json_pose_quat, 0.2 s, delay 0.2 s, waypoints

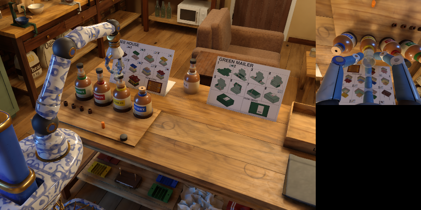R 562 -70 289, 0 1 -100, 38 92 1, 28, tips 0 -21 146, 19 11 146, -19 11 146. Base. Camera -624 -884 1118, 72 34 -60, 43 -90 0
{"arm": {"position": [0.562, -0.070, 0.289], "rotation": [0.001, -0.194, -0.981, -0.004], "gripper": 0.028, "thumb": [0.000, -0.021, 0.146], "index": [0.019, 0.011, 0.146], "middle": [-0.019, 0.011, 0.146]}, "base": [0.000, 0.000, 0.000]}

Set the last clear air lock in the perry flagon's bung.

{"arm": {"position": [0.587, -0.168, 0.289], "rotation": [-0.002, -0.194, -0.981, -0.002], "gripper": 0.013, "thumb": [0.000, -0.011, 0.142], "index": [0.006, 0.004, 0.140], "middle": [-0.006, 0.004, 0.140]}}
